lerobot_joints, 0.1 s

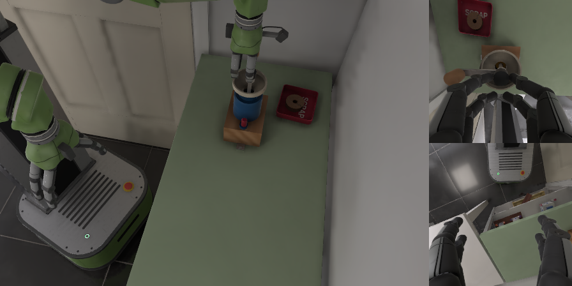R joints -17 -43 83 79 105 165 32, 373 -108 236, 0 0 -100, 0 100 0, 126, tips 18 -74 147, 18 74 147, -18 74 147, -18 -74 147. L joints 17 -1 83 22 133 130 -133, 534 338 231, 0 -1 -100, 36 -93 1, 27, tips 19 22 147, 18 -21 146, -18 -13 144, -18 12 144. Torso joints 767. Base. Camera 824 -256 918, -29 45 -84, 85 53 0
{"right_j1.pos": -16.9, "right_j2.pos": -43.5, "right_j3.pos": 82.7, "right_j4.pos": 79.3, "right_j5.pos": 104.8, "right_j6.pos": 164.9, "right_j7.pos": 31.8, "right_grip.pos": 100, "right_thumb_x.pos": 18.4, "right_thumb_y.pos": -73.8, "right_thumb_z.pos": 146.7, "right_index_x.pos": 18.4, "right_index_y.pos": 73.6, "right_index_z.pos": 146.7, "right_middle_x.pos": -18.4, "right_middle_y.pos": 73.6, "right_middle_z.pos": 146.7, "right_ring_x.pos": -18.4, "right_ring_y.pos": -73.6, "right_ring_z.pos": 146.7, "left_j1.pos": 17.4, "left_j2.pos": -1.1, "left_j3.pos": 83.0, "left_j4.pos": 21.7, "left_j5.pos": 133.3, "left_j6.pos": 130.2, "left_j7.pos": -133.2, "left_grip.pos": 21, "left_thumb_x.pos": 19.0, "left_thumb_y.pos": 21.6, "left_thumb_z.pos": 147.0, "left_index_x.pos": 18.4, "left_index_y.pos": -21.2, "left_index_z.pos": 146.5, "left_middle_x.pos": -18.4, "left_middle_y.pos": -12.5, "left_middle_z.pos": 144.2, "left_ring_x.pos": -18.4, "left_ring_y.pos": 12.2, "left_ring_z.pos": 144.3, "t1.pos": 767.2, "forward.pos": 0.0, "left.pos": 0.0, "turn_left.pos": 0.0}

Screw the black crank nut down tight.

{"right_j1.pos": -16.9, "right_j2.pos": -43.4, "right_j3.pos": 82.7, "right_j4.pos": 79.3, "right_j5.pos": 104.8, "right_j6.pos": 164.9, "right_j7.pos": 31.8, "right_grip.pos": 100, "right_thumb_x.pos": 18.4, "right_thumb_y.pos": -73.8, "right_thumb_z.pos": 146.7, "right_index_x.pos": 18.4, "right_index_y.pos": 73.6, "right_index_z.pos": 146.7, "right_middle_x.pos": -18.4, "right_middle_y.pos": 73.6, "right_middle_z.pos": 146.7, "right_ring_x.pos": -18.4, "right_ring_y.pos": -73.6, "right_ring_z.pos": 146.7, "left_j1.pos": 16.3, "left_j2.pos": 0.2, "left_j3.pos": 78.2, "left_j4.pos": 27.1, "left_j5.pos": 130.8, "left_j6.pos": 133.6, "left_j7.pos": -106.6, "left_grip.pos": 27, "left_thumb_x.pos": 19.0, "left_thumb_y.pos": 25.0, "left_thumb_z.pos": 147.0, "left_index_x.pos": 18.4, "left_index_y.pos": -24.8, "left_index_z.pos": 146.3, "left_middle_x.pos": -18.4, "left_middle_y.pos": -20.5, "left_middle_z.pos": 145.7, "left_ring_x.pos": -18.4, "left_ring_y.pos": 20.2, "left_ring_z.pos": 145.8, "t1.pos": 767.3, "forward.pos": 0.1, "left.pos": 0.0, "turn_left.pos": 0.0}
